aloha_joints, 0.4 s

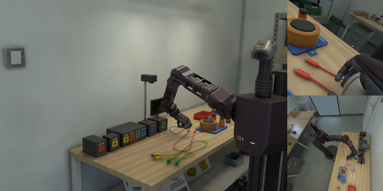R joints -26 120 -78 82 -22 59 -16, -16 -595 39, -23 -20 -95, -66 75 0, 12, tips 14 22 91, 14 56 91, 5 37 63, -8 34 56, -17 33 50. Torso joints 573. Base. Camera 988 747 574, -46 -86 -20, -88 47 1
[-0.458, 2.088, -1.358, 1.439, -0.391, 1.025, -0.279, 0.15, 0.014, 0.022, 0.091, 0.014, 0.056, 0.091, 0.005, 0.037, 0.063, -0.008, 0.034, 0.056, -0.017, 0.033, 0.050, 0.573, 0.000, 0.000, 0.000]

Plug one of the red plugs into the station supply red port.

[-0.413, 2.014, -1.449, 1.340, -0.378, 1.023, -0.365, 0.08, 0.014, 0.024, 0.090, 0.014, 0.053, 0.091, 0.005, 0.037, 0.062, -0.008, 0.034, 0.055, -0.018, 0.033, 0.050, 0.573, 0.000, 0.000, 0.000]
